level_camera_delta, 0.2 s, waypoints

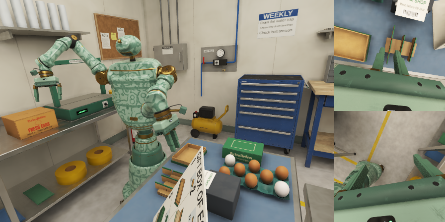R -687 210 996, 6 94 -33, -99 1 -14, 110. L 10 358 634, 29 94 -17, -54 1 -84, 22. Base. Camera 501, -2 31 95, 100 6 0

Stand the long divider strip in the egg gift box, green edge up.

R500522501500500500500 L500521500500500500500 B500500500
